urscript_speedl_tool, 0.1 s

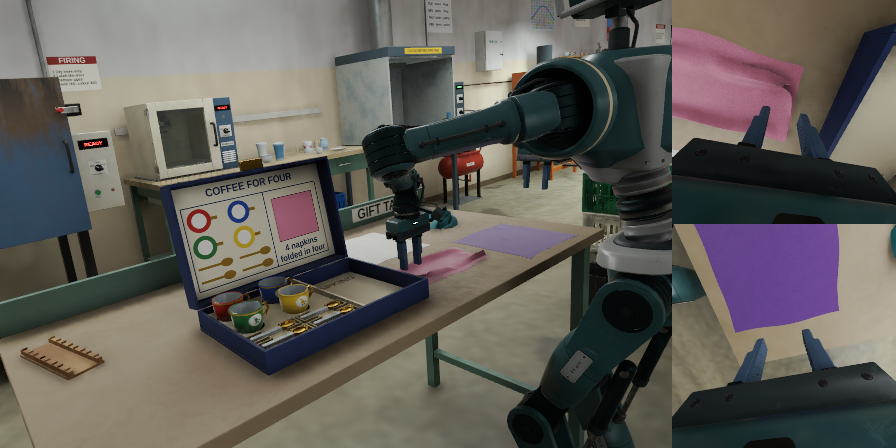R 591 305 1497, -8 99 -6, -63 -1 78, 50. L 151 408 1175, 2 100 2, -78 3 -63, 39. Base. Camera 449, -2 24 97, 100 10 0

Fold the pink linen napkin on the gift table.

speedl(in_tool([0.000, 0.000, 0.000, 0.00, 0.00, 0.00]), a=5) # right
rq_move(139) # right
speedl(in_tool([0.000, 0.001, 0.027, 0.00, 0.00, 0.00]), a=5) # left
rq_move(162) # left
set_base([0.000, 0.000, 0.00])
